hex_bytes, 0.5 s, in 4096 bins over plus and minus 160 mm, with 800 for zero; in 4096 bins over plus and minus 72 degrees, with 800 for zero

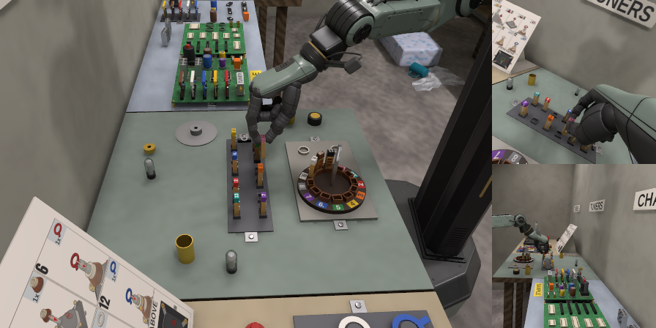R 50 480 633, -10 97 -23, -99 -12 -6, 0, tips 26 57 145, 27 80 150, 7 43 87, -13 42 77. Camera 572, 1 66 75, 100 -1 0

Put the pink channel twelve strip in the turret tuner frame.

7425A24419768195A2FFF800800800800800800800800800800800800
